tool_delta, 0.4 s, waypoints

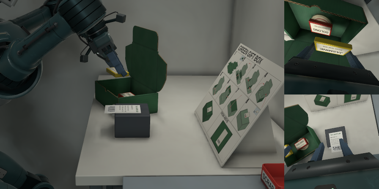R -67 278 1148, 50 87 4, 10 -1 -99, 50. L -88 355 1426, 52 81 27, -45 -1 89, 99. Base. Camera 487, 1 30 95, 100 -2 0

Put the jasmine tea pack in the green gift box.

R500499500500500499500 L508444536502500502497 B500500500
